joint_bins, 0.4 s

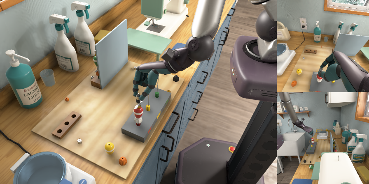R joints 2 35 50 128 67 -50 -7, 450 247 1067, 25 43 -87, 87 -50 0, 3, tips 15 34 125, 16 59 127, 7 44 66, -10 41 59, -21 41 53. Torso joints 815. Base. Camera 338 780 1608, 15 -70 -70, -98 -22 0

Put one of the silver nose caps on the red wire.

128 128 128 128 128 128 128 44 129 120 127 127 137 127 128 128 130 128 127 131 128 128 129 128 128 128 128
